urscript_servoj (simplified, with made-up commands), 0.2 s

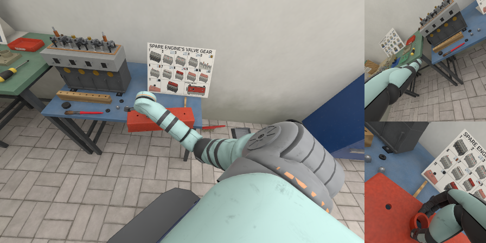R joints 29 12 -9 92 22 -107 92, 551 -250 803, 4 7 -100, 73 -68 -2, 25, tips 13 20 104, 20 56 105, 6 58 106. L joints 45 101 -26 123 107 -70 52, 448 332 1083, 0 0 -100, -98 22 0, 25, tips 46 -87 63, 22 -120 82, 4 -129 85. Torso joints 252. Base. Head -40 48. Camera 113 -50 1370, 41 -43 -80, -64 -76 8
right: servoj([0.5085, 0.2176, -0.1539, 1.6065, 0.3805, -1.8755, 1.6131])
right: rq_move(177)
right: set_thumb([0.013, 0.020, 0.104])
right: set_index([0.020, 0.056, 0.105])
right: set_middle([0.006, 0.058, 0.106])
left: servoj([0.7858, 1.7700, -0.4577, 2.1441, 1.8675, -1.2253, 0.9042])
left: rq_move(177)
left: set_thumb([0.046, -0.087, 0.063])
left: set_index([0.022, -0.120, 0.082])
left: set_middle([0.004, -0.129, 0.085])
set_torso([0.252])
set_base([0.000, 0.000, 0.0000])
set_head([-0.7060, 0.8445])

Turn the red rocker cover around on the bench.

right: servoj([0.5948, 0.2310, -0.1409, 1.4700, 0.3616, -1.8830, 1.7228])
right: rq_move(226)
right: set_thumb([0.016, 0.041, 0.097])
right: set_index([0.018, 0.047, 0.102])
right: set_middle([0.006, 0.046, 0.101])
left: servoj([0.7821, 1.7743, -0.4570, 2.1457, 1.8678, -1.2194, 0.9018])
left: set_thumb([0.047, -0.087, 0.063])
left: set_index([0.023, -0.121, 0.081])
set_base([0.000, 0.000, -0.0001])
set_head([-0.7038, 0.8444])
